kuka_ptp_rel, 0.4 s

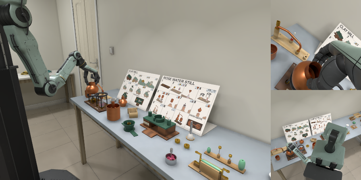R joints -76 10 117 -18 -94 25, 249 494 183, 0 0 -100, 71 71 0, 50, tips 20 22 149, 31 90 150, 8 91 150, -13 51 67. Torso joints 674. Base. Camera 740 -779 486, -9 96 -27, 100 9 -1

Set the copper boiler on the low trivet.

PTP_REL {A1 -0.02, A2 -0.18, A3 -0.23, A4 0.00, A5 0.38, A6 0.14}
GRIP(34.7)
